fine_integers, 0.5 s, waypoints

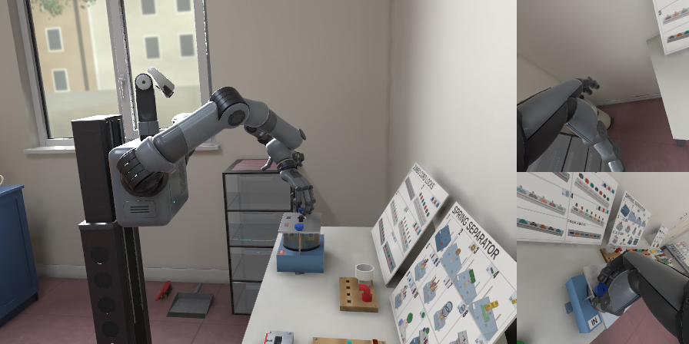R 529 36 150, 1 -2 -100, 54 -84 2, 33, tips 17 22 124, 26 71 125, 6 72 125, -13 40 67. L 461 386 213, 0 0 -100, -91 -40 0, 96, tips 17 32 109, 31 -126 110, 6 -127 111, -20 -126 107. Base. Camera 479 -1294 573, -7 97 -22, 100 6 -5
52930,3556,14981,29940,8802,43,3312,1699,2164,12370,2570,7101,12509,560,7152,12480,-1309,4004,6666,46124,38649,21293,-26291,17138,-52,9600,1705,3204,10943,3130,-12566,11028,560,-12690,11120,-2003,-12639,10748,0,0,0

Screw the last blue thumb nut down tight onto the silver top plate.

52731,3544,14981,21737,22579,64,3295,1708,2163,12371,2535,7099,12510,560,7157,12477,-1311,4003,6676,46180,38626,21327,-26181,17257,-26,9600,1698,3236,10968,3101,-12544,11028,560,-12664,11154,-2027,-12639,10743,-4,14,2
